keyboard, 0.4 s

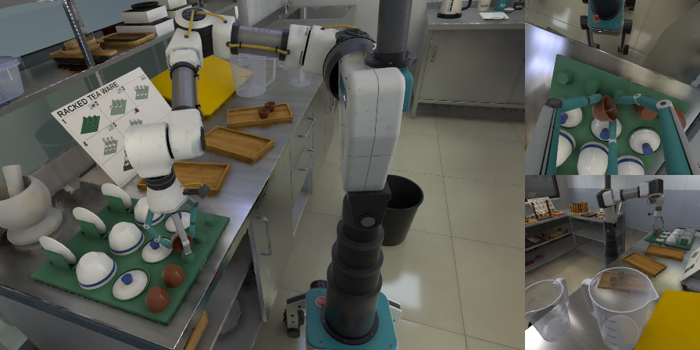R -244 576 525, -3 100 6, -49 4 -87, 43, tips 0 -30 200, 18 10 197, -28 17 199. Base. Camera 1475, -5 59 81, 100 9 0

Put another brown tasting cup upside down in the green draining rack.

> d9 f9 s15 k4 l3 x15
